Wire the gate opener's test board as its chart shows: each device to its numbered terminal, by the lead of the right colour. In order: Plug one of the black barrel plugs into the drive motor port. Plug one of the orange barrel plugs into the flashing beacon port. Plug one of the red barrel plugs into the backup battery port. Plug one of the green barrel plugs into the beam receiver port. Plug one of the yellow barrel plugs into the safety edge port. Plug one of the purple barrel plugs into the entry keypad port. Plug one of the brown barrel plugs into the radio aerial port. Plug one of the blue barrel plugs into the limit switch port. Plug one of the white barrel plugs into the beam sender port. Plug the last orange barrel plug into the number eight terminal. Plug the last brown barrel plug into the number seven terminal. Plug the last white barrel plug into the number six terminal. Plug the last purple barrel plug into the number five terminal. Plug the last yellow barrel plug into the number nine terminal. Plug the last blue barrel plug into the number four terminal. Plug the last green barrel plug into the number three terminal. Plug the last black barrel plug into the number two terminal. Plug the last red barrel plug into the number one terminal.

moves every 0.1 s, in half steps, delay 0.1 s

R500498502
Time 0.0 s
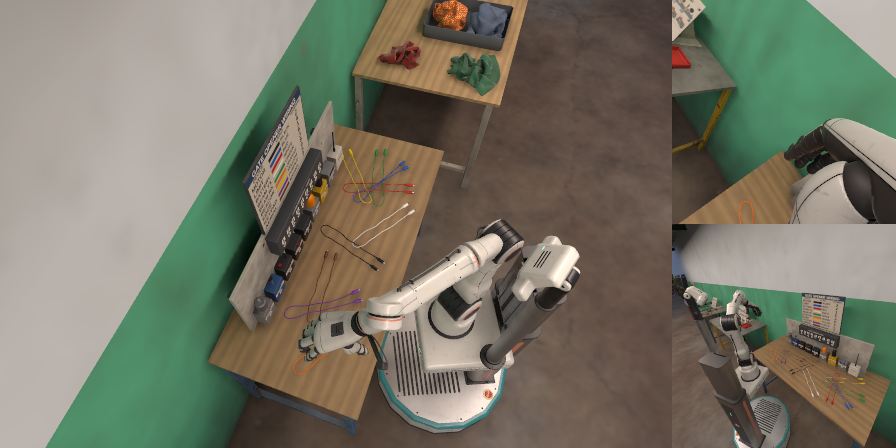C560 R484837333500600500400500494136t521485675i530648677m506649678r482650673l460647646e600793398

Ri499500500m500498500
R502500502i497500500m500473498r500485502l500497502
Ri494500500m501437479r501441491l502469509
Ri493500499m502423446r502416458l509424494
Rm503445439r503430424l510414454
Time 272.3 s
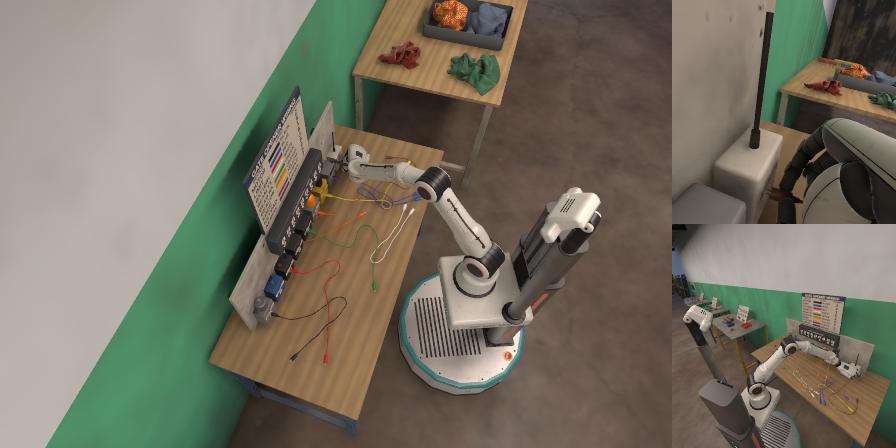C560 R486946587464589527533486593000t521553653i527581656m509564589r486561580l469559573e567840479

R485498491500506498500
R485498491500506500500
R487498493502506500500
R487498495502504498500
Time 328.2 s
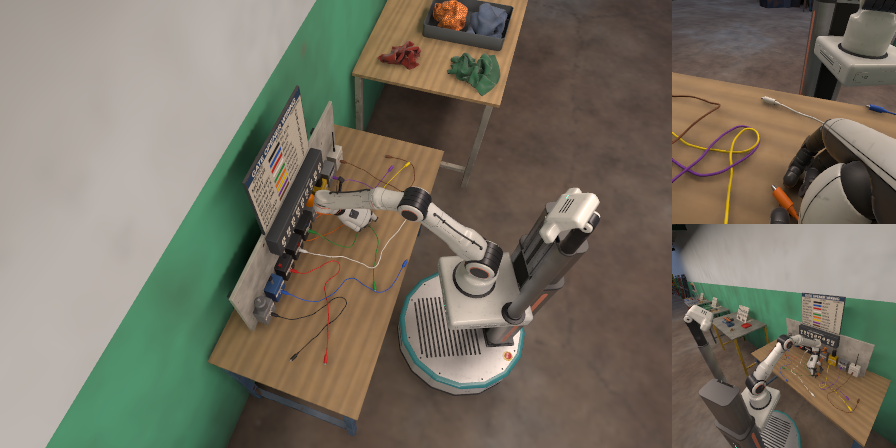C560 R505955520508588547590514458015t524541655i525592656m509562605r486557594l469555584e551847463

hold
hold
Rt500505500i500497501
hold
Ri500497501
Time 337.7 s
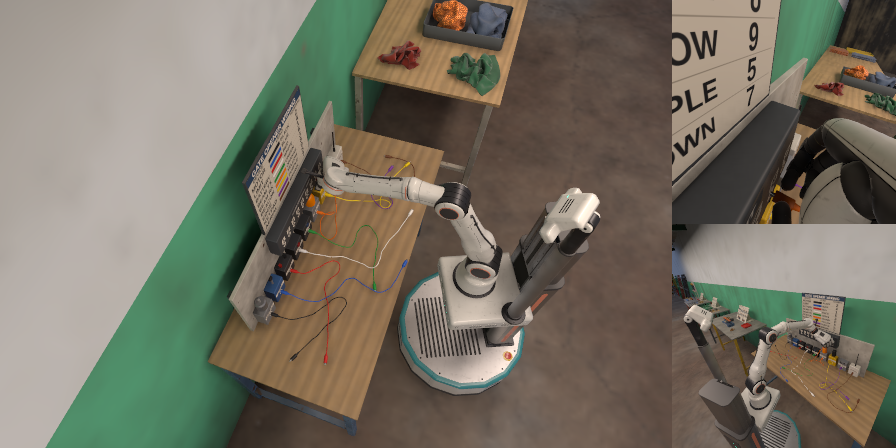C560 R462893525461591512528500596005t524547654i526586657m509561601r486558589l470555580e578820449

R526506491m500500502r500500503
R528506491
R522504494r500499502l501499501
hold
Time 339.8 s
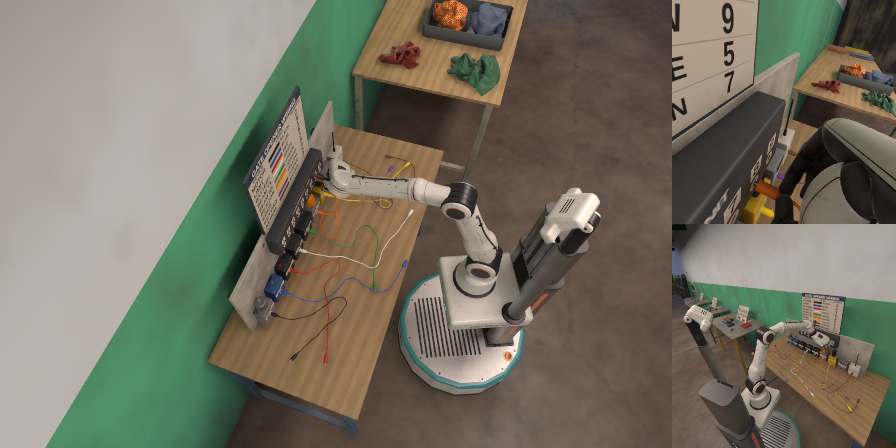C560 R468896523462592512529500596000t524556654i526576656m509562599r486557588l470557579e582817447

R477492504t501507497i501492496m500501496r500501497l500501497
R476496507
R476496507
R475490503t502503498i501496498m500500502r499501501l500499501
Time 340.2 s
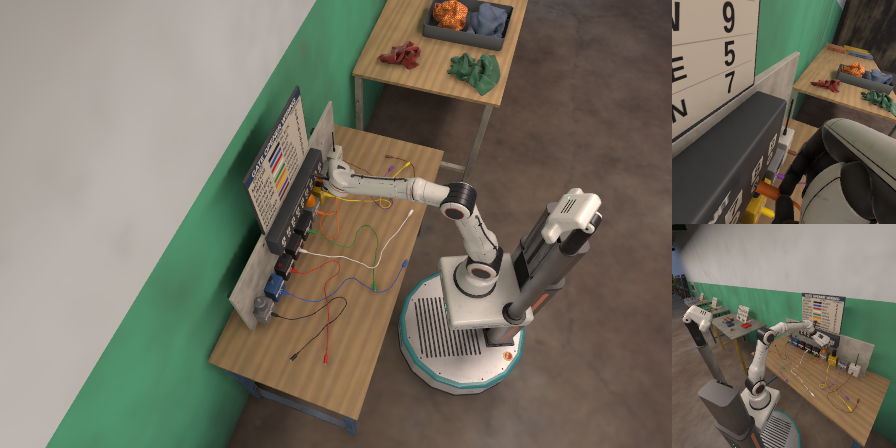C560 R468896524462592511529500596000t524556654i526576656m509563594r486558584l470558576e581818448

Rt502503499m500499504r500500502l501499503
R479494504i501495498m500499505r500500503
hold
R486496499t504504499i501493497l500500501
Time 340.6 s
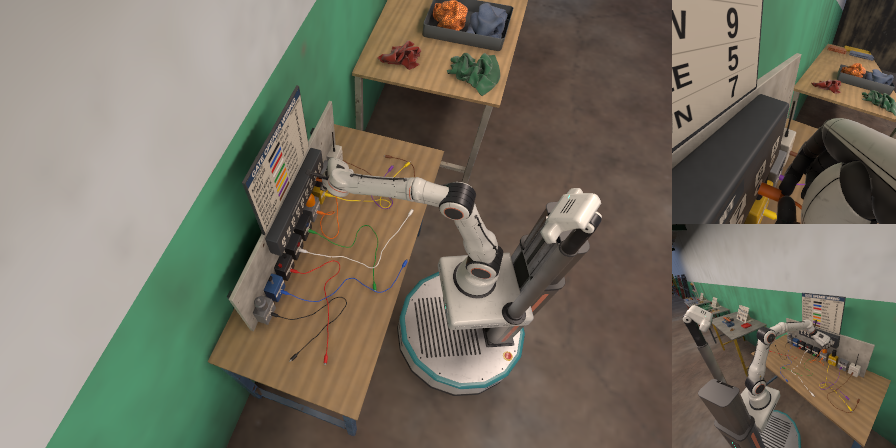C560 R466895524461591512529500596000t521556653i526578657m509562597r486558586l470557578e580818448

R488494498
R492498498t504505498i501492496m500501499
R498500498
R503502496t504506498i502491496r500500499l501500499
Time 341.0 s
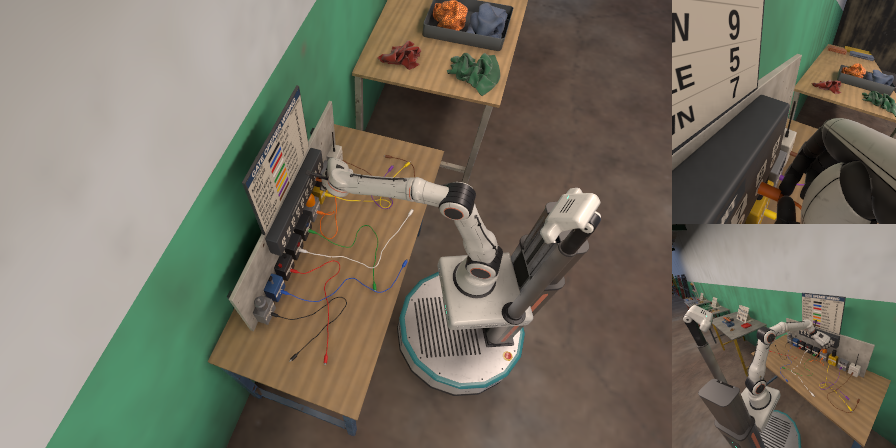C560 R466895524461591512529500596000t521556653i526578657m509562598r486558587l469557579e581818448

R503500496
R502500498t503508497i502490495m500500499r500501498
hold
Rt503509496i502489494m500500498r499501498l500501499
hold
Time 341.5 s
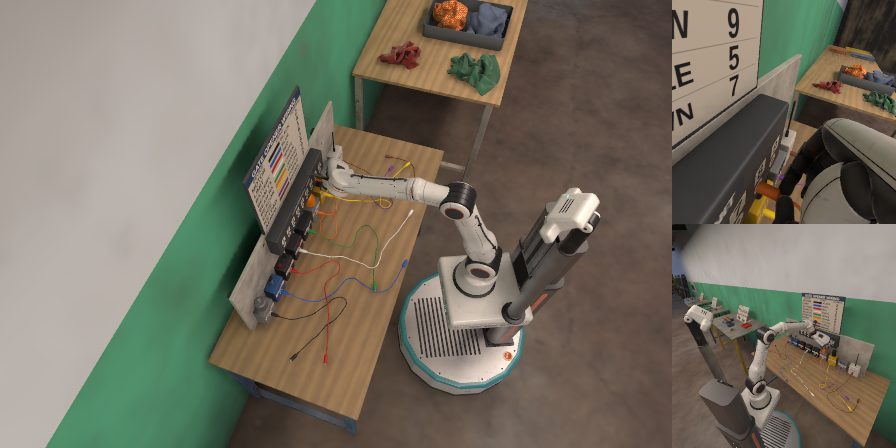C560 R467895524461591512529500596000t523555654i527577658m509562596r486559585l470558577e582818447

Rt502508496i501491494
Rt502499499i500500497m500500503r500500503l500499502
Rt501490501i499511499r500498507l501498504
Rt501486503i498514500m500497507r500500505l500499504
Rt500487502i498513501m500498506r500500503
R504498499t500494500i499505500r500500503l500500502
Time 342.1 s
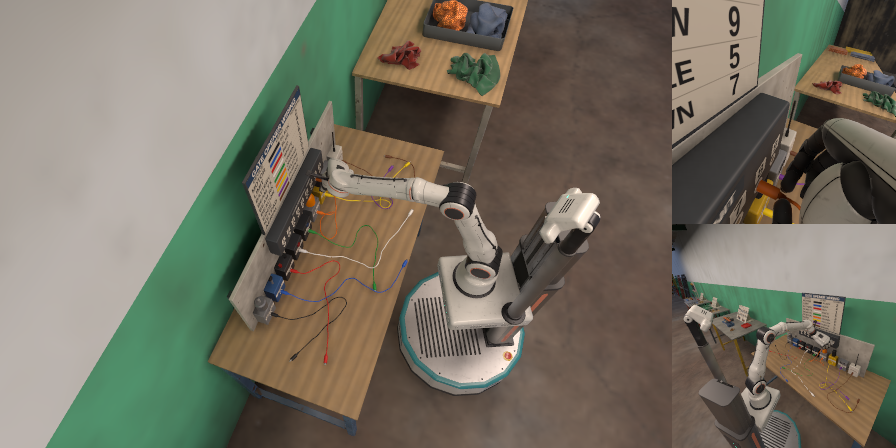C560 R467895524461591512528500596005t524547655i525586656m509561599r486558590l469556581e581818447

Rm499501502l501500502
R504498499m499502502l501500502
R509492498r500499501l501500502
R516482499500500502500m500501502r500499501
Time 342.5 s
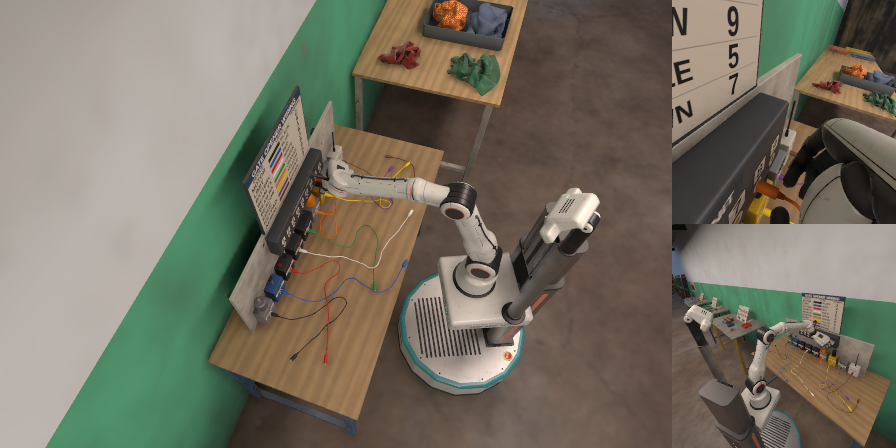C560 R467895523461591512528500596014t524541655i524592656m509561604r486558593l469556583e582818447

R533470507501502504500l500499501
R558460516503504507500
R582462531505506507500
R596472552506508509500l501500500
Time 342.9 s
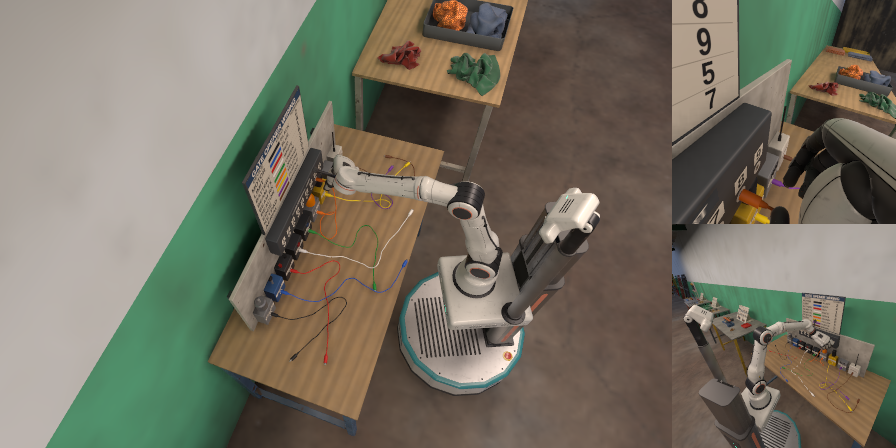C560 R474890525459590513530500595014t524541655i524592656m509561605r486557594l469555584e589814445

R604490570506512509500
R605504578506512509500
R598516579504512509500
R598526581505514507500
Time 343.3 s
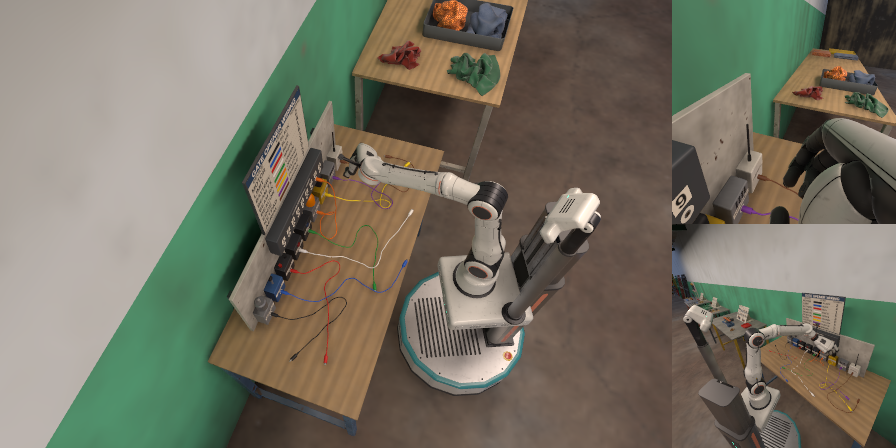C560 R495887540453586520536498593014t524541655i524592656m509561605r486557594l470555584e604811442

R594536582503514505500
R588544581501514504500
R588554581499516504500
R583560576499516504500
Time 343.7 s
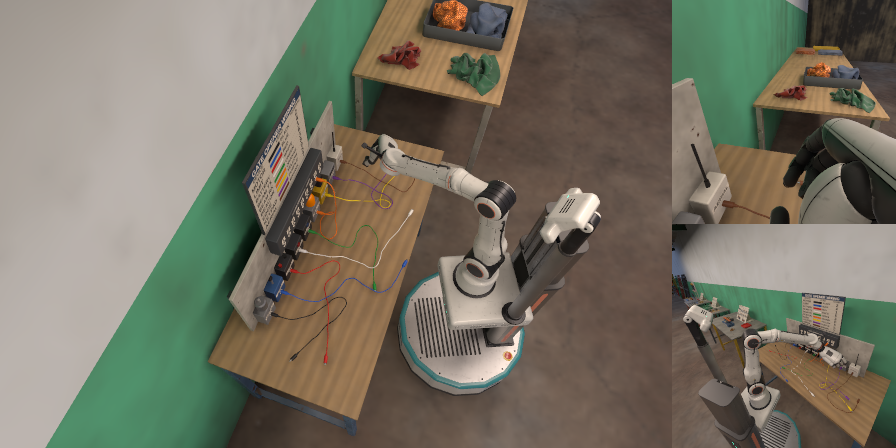C560 R516894558451583525544499590014t524541655i524592656m509561605r486557594l470555584e608810443

R577568575497514504500
R571576571495514503500
R566584568494512501500
R560590565492512500500
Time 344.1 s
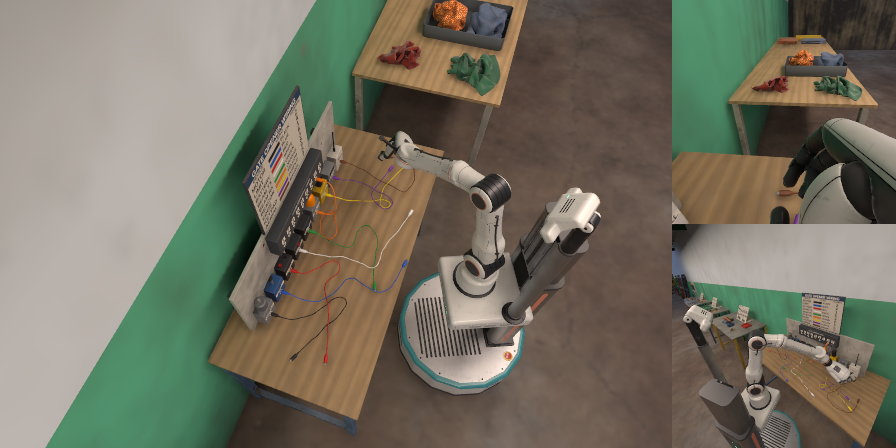C560 R533909575450582527553504585014t524541655i524592656m509561605r486557594l470555584e605812451

R551594561492512500500
R542598553490510500500
R528592544492506500500
R516578534494506499500
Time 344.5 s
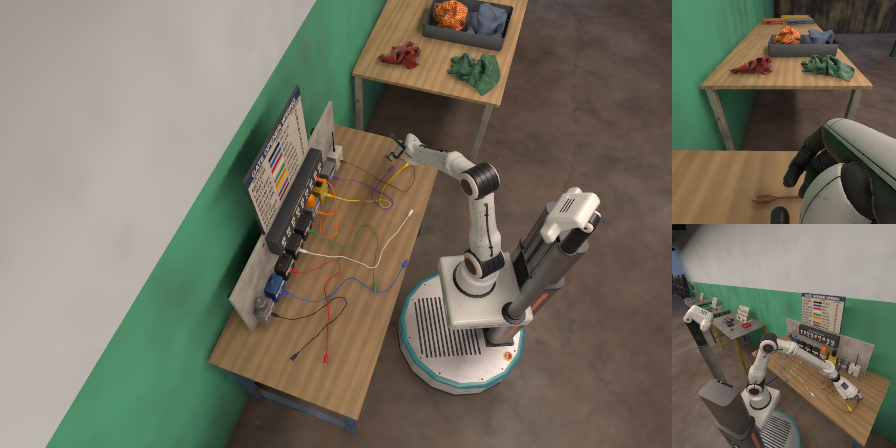C560 R545931588451584524558511581014t524541655i524592656m509561605r486557594l470555584e600818467

R504556523495504497500
R497536516
R494520509
R498506502500502498500
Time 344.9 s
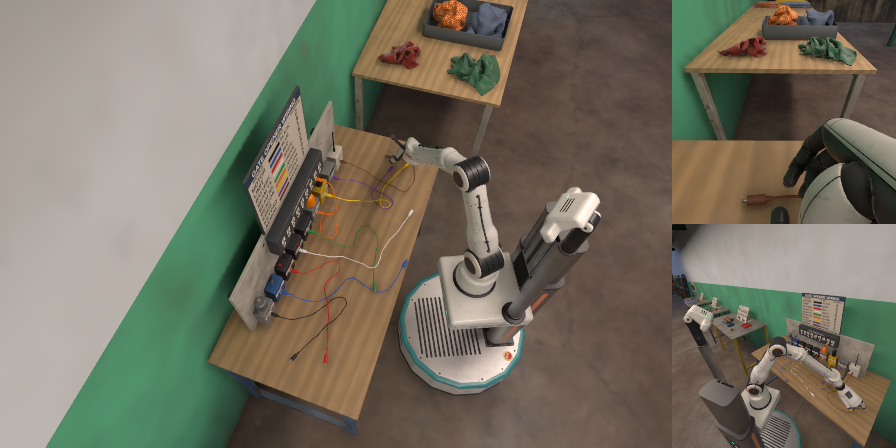C560 R547944594452585521560515579014t524541655i524592656m509561605r486557594l470555584e596824478

hold
hold
R498500500
R491504506500498500500
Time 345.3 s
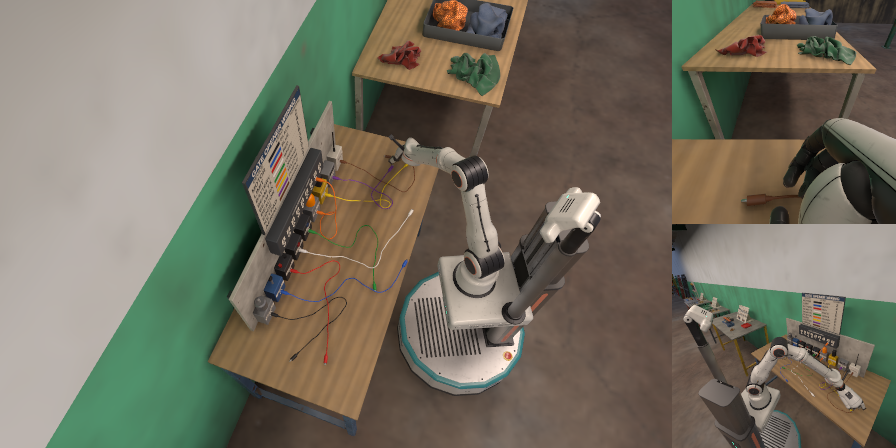C560 R547945594453586521561514578014t524541655i524592656m509561605r486557594l470555584e596824479

R478510518500494500500
R468516526502492500500
R466522528502492498500
R476526520
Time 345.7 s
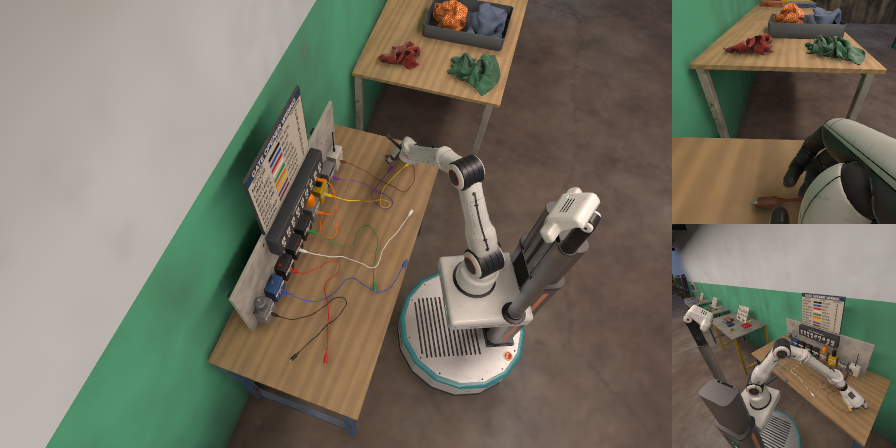C560 R542948598452586519558514581014t524541655i524592656m509561605r486557594l470555584e593828483

R488526508
R498524502502500502500
R500522498
R502516498
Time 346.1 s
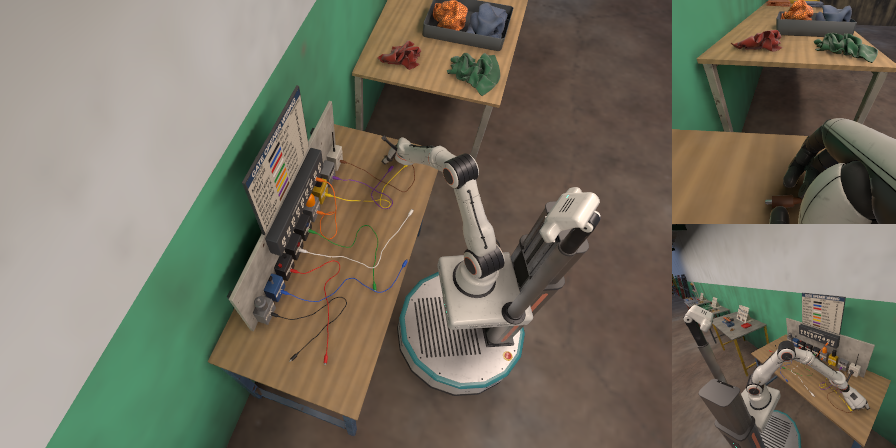C560 R539954601452586519556514582014t524541655i524592656m509561605r486557594l470555584e590832487

hold
hold
Ri499501502
Ri499502502
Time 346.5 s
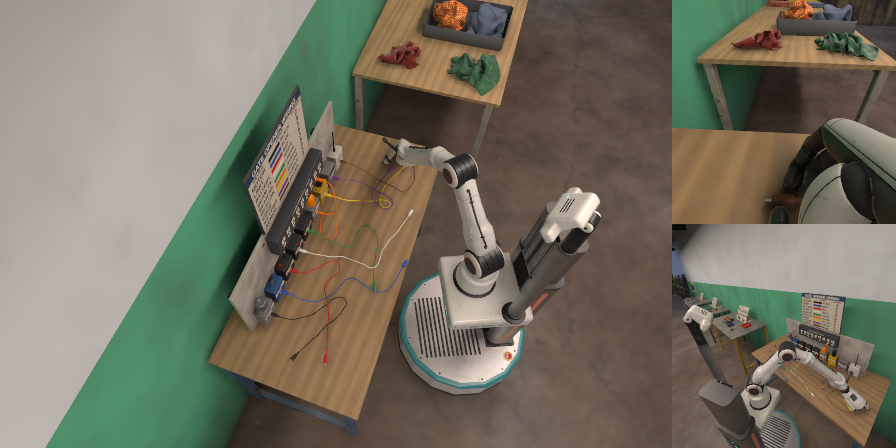C560 R539955601452585519556513582013t524541655i525590655m509561605r486557594l470555584e590833488

Rt500504500i500498502
Rt500505500i500496501
R499506496t500505500
Rt500503500i500496500
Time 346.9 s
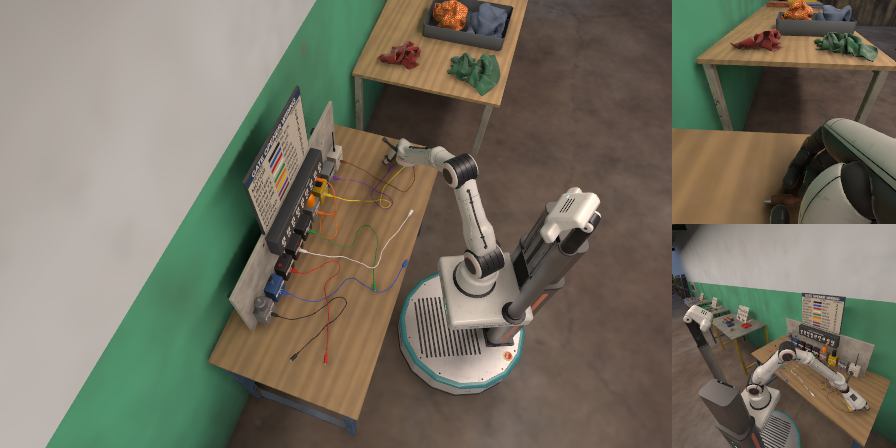C560 R539955601452585519556513582009t524544655i525588656m509561605r486557594l470555584e590833488

Rt500502500i500496501
Rt500502500i500496501
Rt500503500i500496501
Rt500504500i500496501
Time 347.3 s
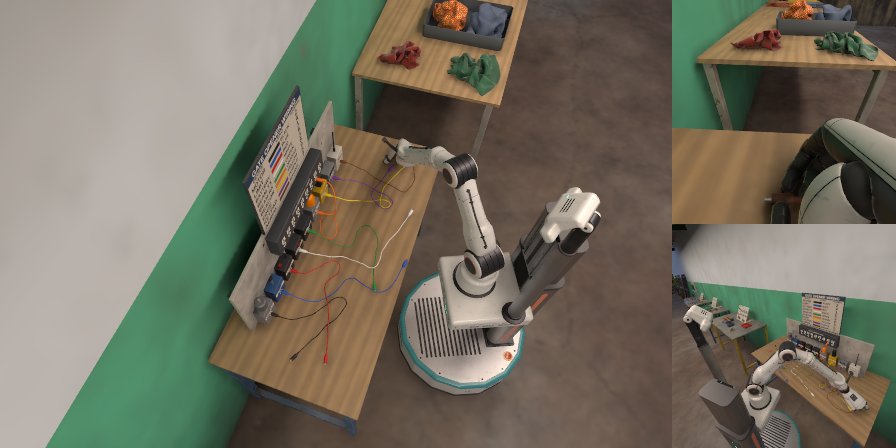C560 R539956601452585519556513582003t525548655i526583656m509561605r486557594l470555584e590833488

Rt500504500i500501501
Rt500502498i500498499m500500499r500500499
Rt501506497i501494498m500500496r500501496l500501497
Rt501509495i502491496m500499495r500500496l501500496
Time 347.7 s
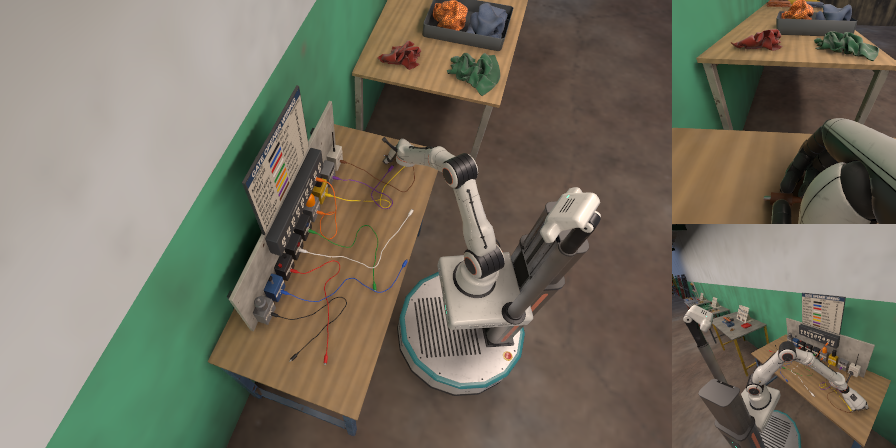C560 R539956601452585519556513582000t525550655i526582656m509562605r486557594l470555584e590833488

Rm500500495r500500496l501501496
Rm500500495r500500496l501501496
Rm500500495r500500496
Rm500500496r500501496l500501497
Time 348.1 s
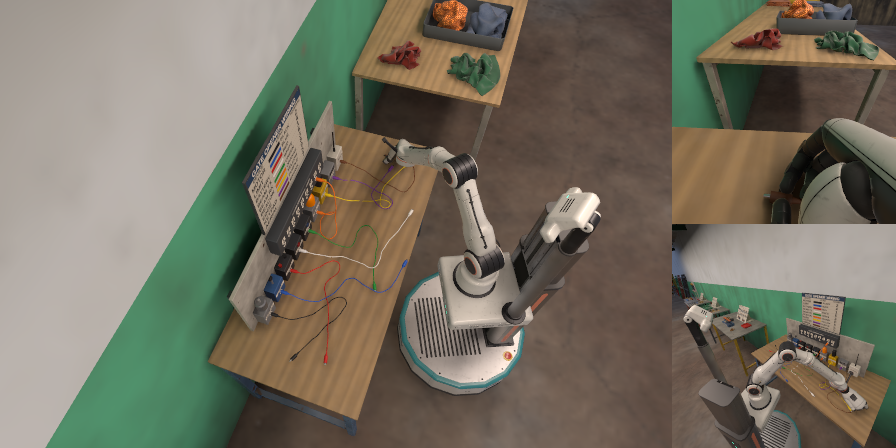C560 R539956601452585519556513582000t525550654i527579655m509561599r486557589l470557580e590833488

Rm500500496r500501496l500501497
Rm500500496r500501496l500501497
R502496500t500510495i501491496m500500496r500501496l500501497
R505480507502500500500t500511495m500501497l500501497
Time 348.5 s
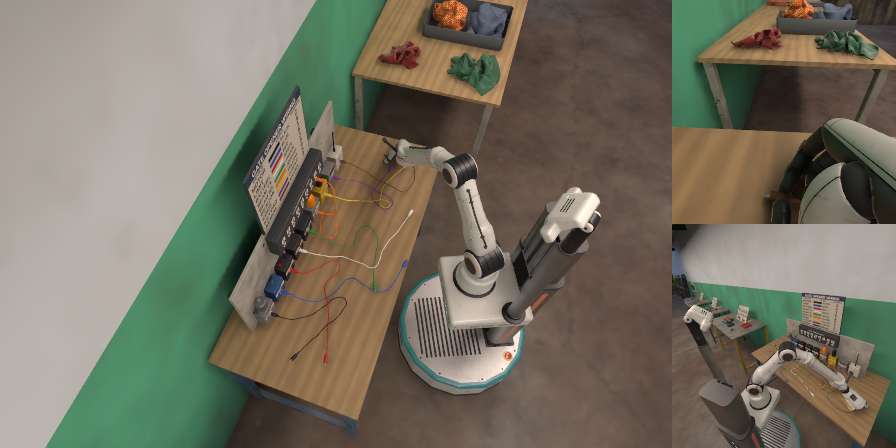C560 R539956601452585519556513582000t525551654i527579655m509561593r486558584l470558575e590833488

R507458514505502503500t500508497i501493497m500502497r499501497
R510434520509504506500t499505498i500496498r499502498l500501498
R514412521511504504500m500502498
R518390512514506501500i500496499r500502499
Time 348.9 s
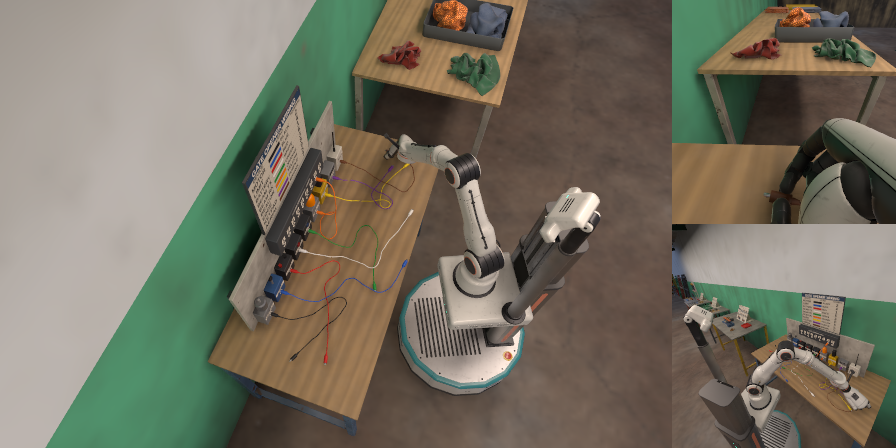C560 R540948605450584523557512582000t525551655i526579656m509563589r486559580l469559572e592830486

R519374498517510497500
R516372479516516493500t501505498i501495498
R514376462515518489500t501506497i501493496m500500501
R507384446513520486500t501508497i501492496
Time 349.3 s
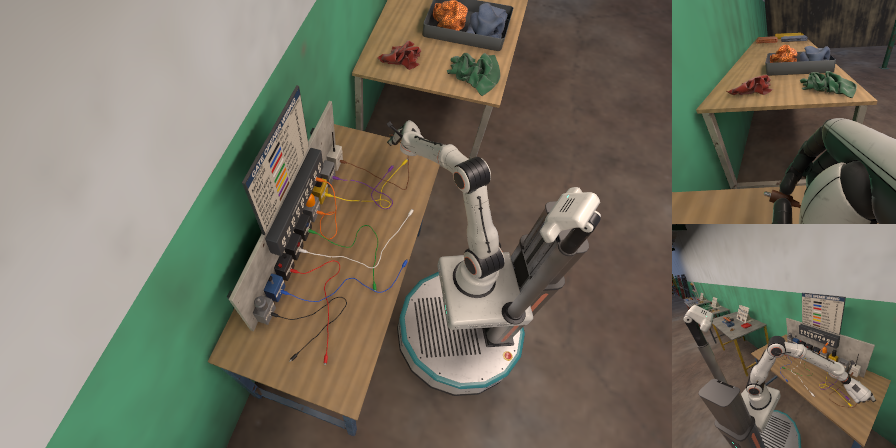C560 R545921605454581536563501578000t524551654i526580657m509565588r486561579l469560572e597821473

R499392433513520486500t501509496i502491495
R488400416513520486500t501510496i502490495
R480410406513520486500t501510495
R473418401513518488500
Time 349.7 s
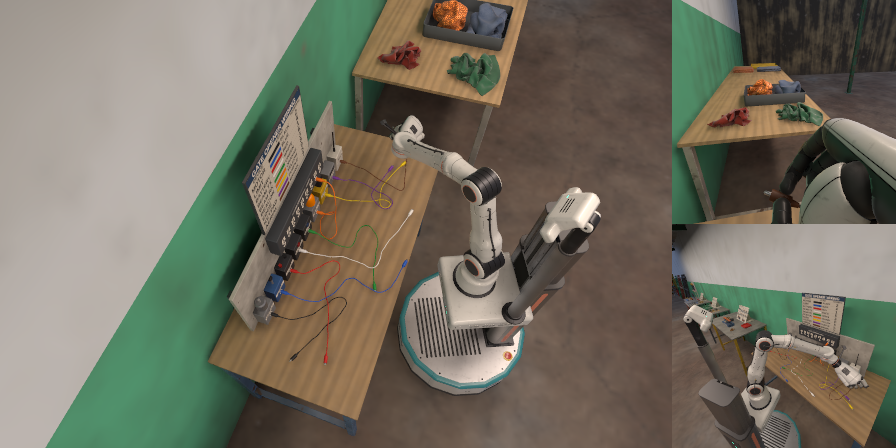C560 R546897591468580551574487566000t525551654i526579656m509564589r486561579l469560572e601814457

R468426396512514492500
R463438391509510494500
R457454387507504495500
R449474386505496495500
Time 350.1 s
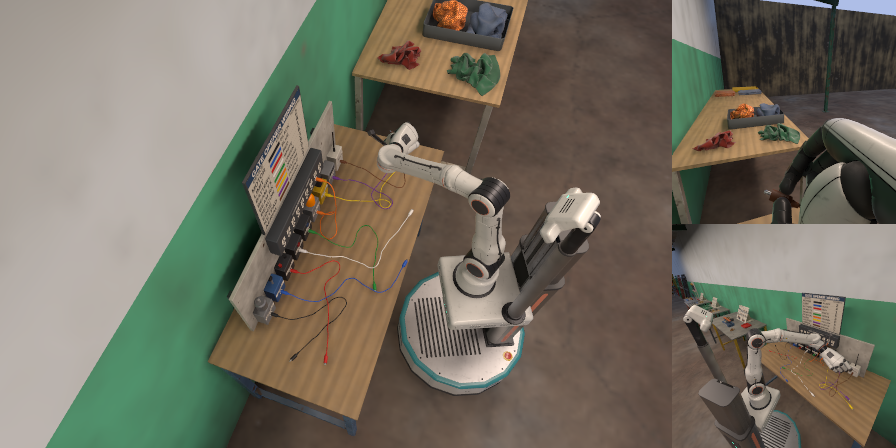C560 R540880569480576562579476556000t525552654i526579656m509564589r486561579l469560572e604811445

R445490387501488496500
R439498386498478498500
R438502383498472498500
R435504385498470498500
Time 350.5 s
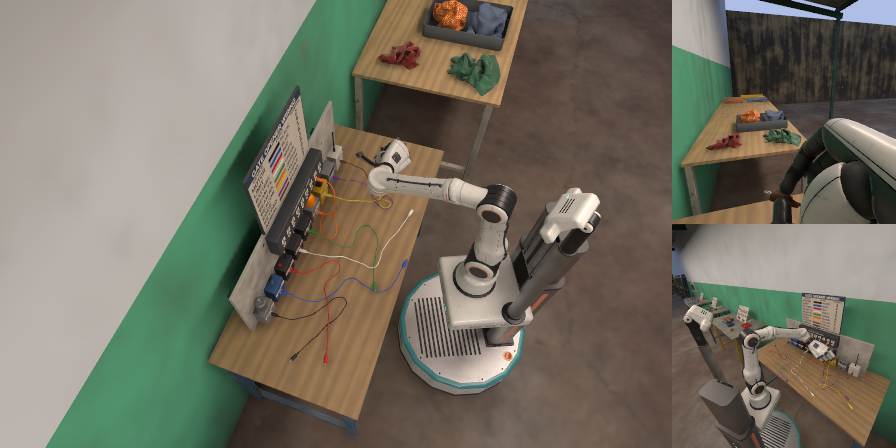C560 R527876544477575562574472561000t525552654i526579656m509564589r486561579l469560572e609810438

R431510394496470497500
R419522404495470495500
R410534419495474493500
R397544434496478491500
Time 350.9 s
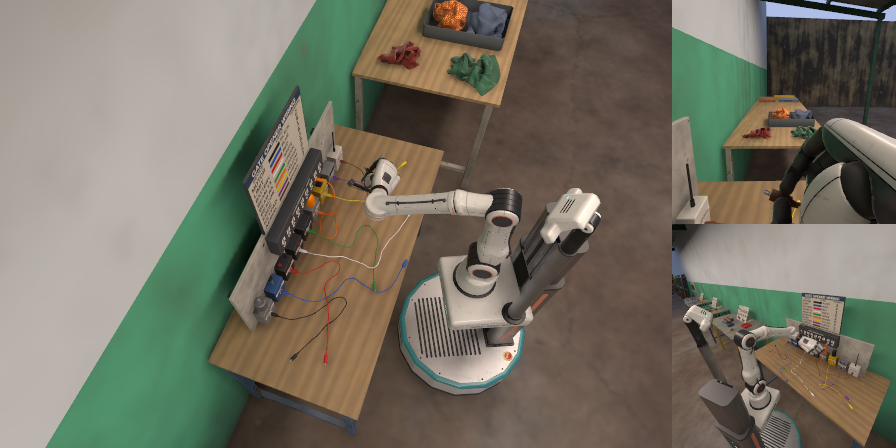C560 R511878521466576556559470575000t525552654i526579656m509564589r486561579l469560572e612809435

R391548452496482491500
R386548469497486495500
R395540485498492500500
R412530501
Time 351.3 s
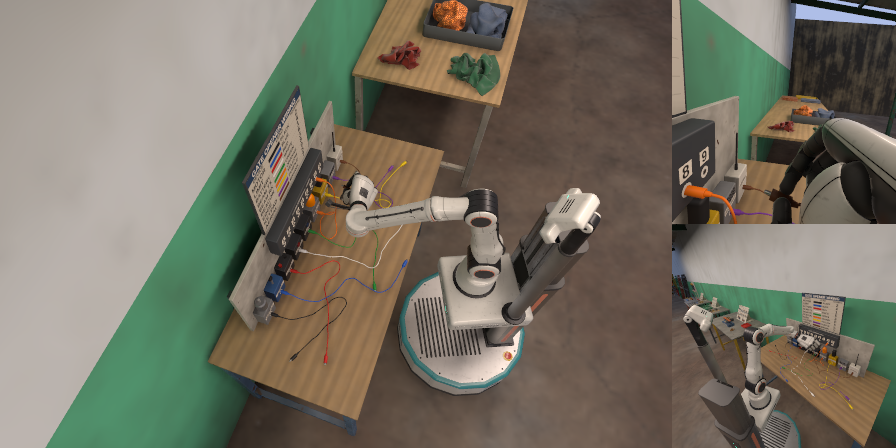C560 R488888510465579551548468582000t525552654i526579656m509564589r486561579l469560572e594812437

R431520509
R451512511499498504500
R470506506
R487502502t500510496i502489494
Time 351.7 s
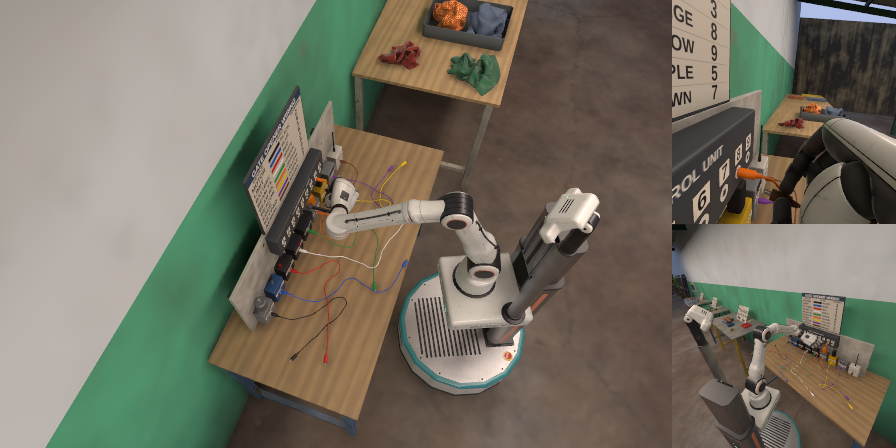C560 R472893511464579550547469582000t525551654i526579656m509564589r486561579l469560572e579818438

Rt500509496i502490494
Rt500505498i501493496m500500499
Rt500503498i501495497
R500498502499496496500
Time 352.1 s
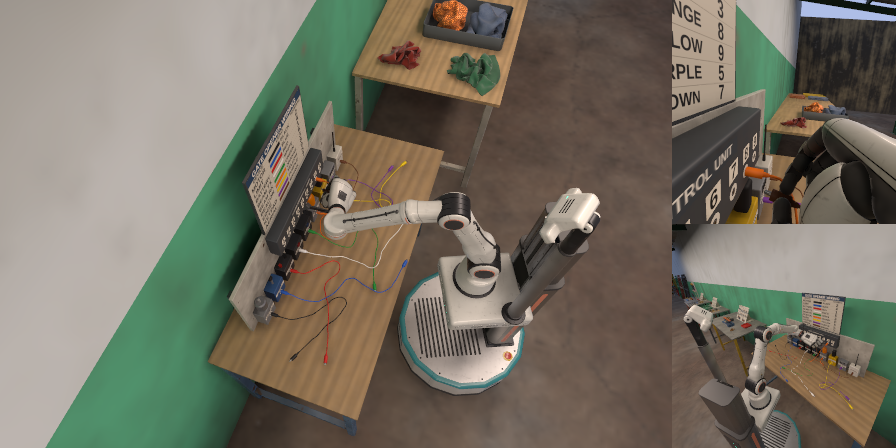C560 R470894511463578550547469583000t525551655i526579656m509564589r486561579l469560572e578819439

R497496504492482480500
R491494504486474469500
R484492507490482480500t500505498m500500501
R476496507t500506498i501494497
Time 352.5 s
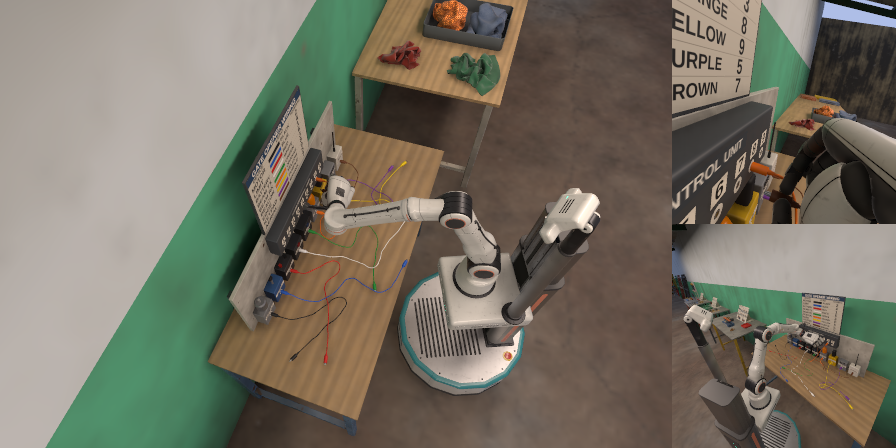C560 R469894511469585542533468589000t525551654i526579656m509564588r486561579l469560572e579818440

R474498509t500505498i501495497
R476498509500500500500t500504499
R482498509
R487498505
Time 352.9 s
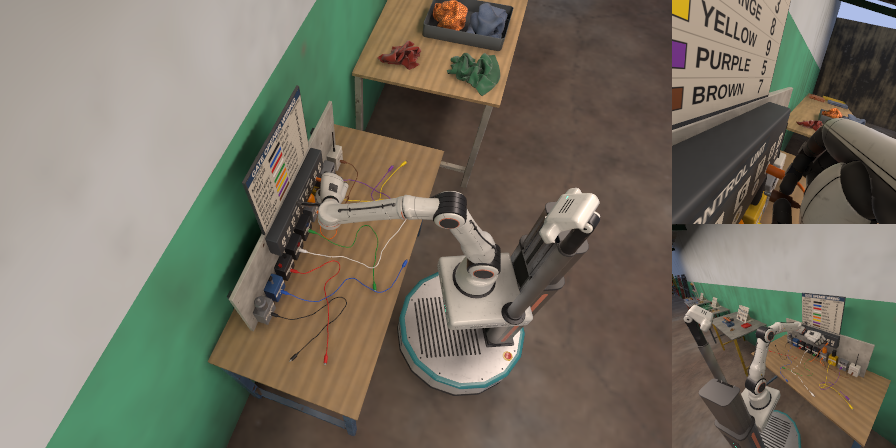C560 R463894513471587539530469590000t525551654i526579656m509564589r486561579l469560572e574820441

R489498504i501496498
R491498502
R496498501
Ri501495497
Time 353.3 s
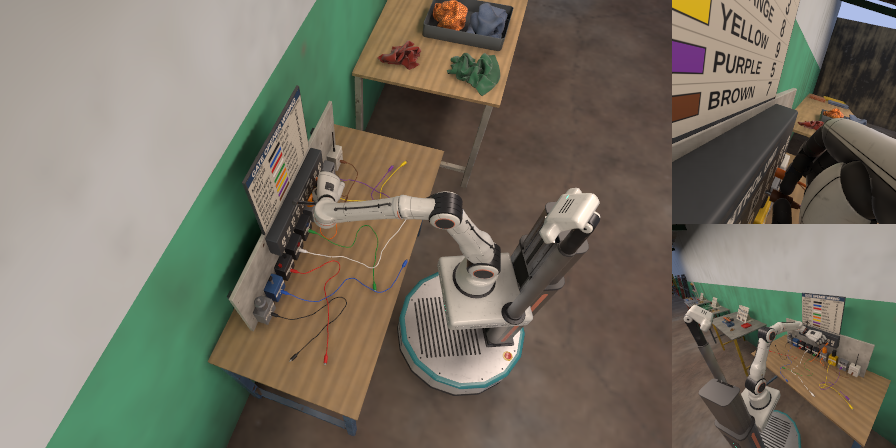C560 R460894514471587539530469590000t525551655i526579656m509564589r486561579l469560572e572822442

Rt501506498i501494497
Rt501507497i501493496
Rt501508497i501491495l501500501
R500496500t502513494i503487492
